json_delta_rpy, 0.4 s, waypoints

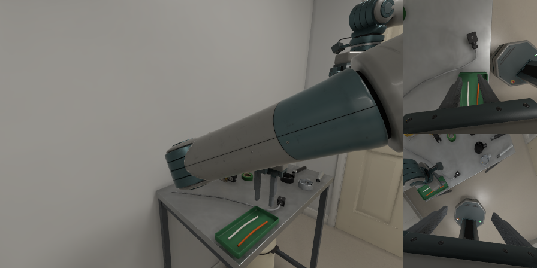R 439 66 1248, 0 0 -100, 0 -100 0, 128. L 527 278 920, 0 0 -100, -72 -69 0, 44. Camera -71 541 1326, 97 -5 -24, -6 -100 -2

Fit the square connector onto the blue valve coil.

{"right": {"position": {"x": -0.7, "y": 0.2, "z": 0.3}, "rotation": {"roll": 0.1, "pitch": 0.0, "yaw": 0.0}}, "left": {"position": {"x": 54.9, "y": -89.9, "z": 4.2}, "rotation": {"roll": 0.3, "pitch": 0.2, "yaw": 8.9}, "grip": 0.41}}
